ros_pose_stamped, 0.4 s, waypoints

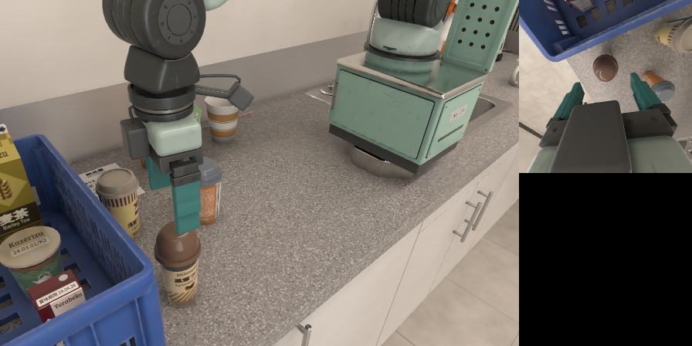R 626 37 191, 0 0 -100, -19 -98 0, 88. Camera 809 387 492, -57 -60 -56, -75 66 5
pose: {position: {x: 0.6257, y: 0.0373, z: 0.1908}, orientation: {x: 0.996, y: -0.095, z: 0.001, w: 0.001}}
gripper: {position: 0.0875}

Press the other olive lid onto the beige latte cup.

pose: {position: {x: 0.6258, y: 0.0374, z: 0.2222}, orientation: {x: 0.996, y: -0.095, z: 0.000, w: 0.001}}
